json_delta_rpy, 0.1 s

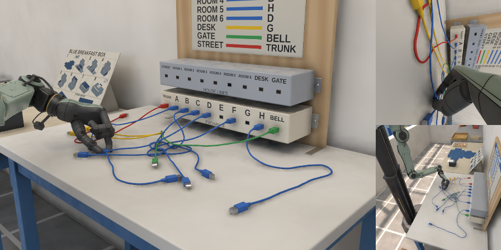R 422 -72 15, -36 -68 -64, 85 -52 8, 0, tips 18 43 148, 21 71 151, 8 53 86, -14 48 76. Base. Camera -422 -690 366, 88 38 -27, 39 -92 -2

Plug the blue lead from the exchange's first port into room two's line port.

{"arm": {"middle": {"middle_x": 0.0, "middle_y": 0.0, "middle_z": -1.3}}}
